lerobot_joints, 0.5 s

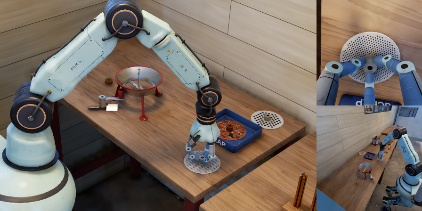R joints 36 32 101 8 40 -118, 383 -305 20, -1 -1 -100, 25 97 -1, 18, tips 0 -15 146, 15 9 146, -15 9 146. Torso joints 226. Base. Camera -658 -1165 1102, 58 60 -55, 73 -68 2
{"j1.pos": 36.5, "j2.pos": 31.7, "j3.pos": 100.7, "j4.pos": 8.4, "j5.pos": 40.1, "j6.pos": -117.9, "grip.pos": 12, "thumb_x.pos": 0.0, "thumb_y.pos": -15.0, "thumb_z.pos": 146.3, "index_x.pos": 15.5, "index_y.pos": 8.9, "index_z.pos": 145.8, "middle_x.pos": -15.0, "middle_y.pos": 9.4, "middle_z.pos": 146.2, "t1.pos": 225.8, "forward.pos": 0.0, "left.pos": 0.0, "turn_left.pos": 0.0}

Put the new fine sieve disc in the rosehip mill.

{"j1.pos": 35.4, "j2.pos": 27.0, "j3.pos": 101.4, "j4.pos": 7.5, "j5.pos": 43.8, "j6.pos": -115.9, "grip.pos": 1, "thumb_x.pos": 0.0, "thumb_y.pos": 0.5, "thumb_z.pos": 137.7, "index_x.pos": -3.1, "index_y.pos": -1.4, "index_z.pos": 134.3, "middle_x.pos": 4.4, "middle_y.pos": -2.5, "middle_z.pos": 133.5, "t1.pos": 225.9, "forward.pos": 0.0, "left.pos": 0.0, "turn_left.pos": 0.0}
